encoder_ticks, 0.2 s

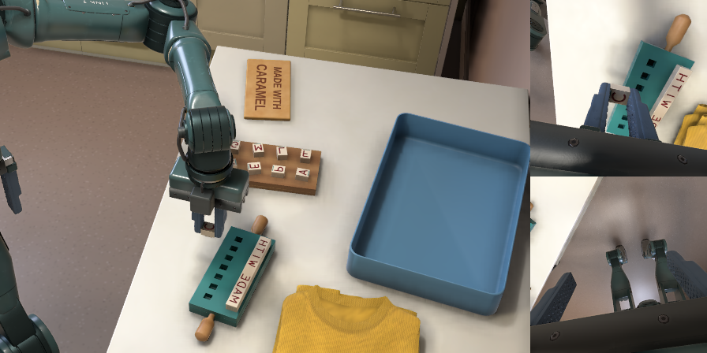R joints 119 3 -91 78 -62 96 -104, 413 57 325, 0 0 -100, 0 -100 0, 110. L joints 37 70 -35 104 -104 98 -27, 408 406 81, -1 0 -100, 79 61 -1, 21. Torso joints 365. Camera 1152 -95 1120, -54 44 -72, 60 80 4
3400,2085,1011,2933,1344,3145,863,110,2468,2847,1648,3237,864,3160,1744,21,365

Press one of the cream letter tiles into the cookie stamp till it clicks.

3400,2085,1011,2933,1344,3145,863,110,2565,2704,1599,3146,787,3221,1707,12,365
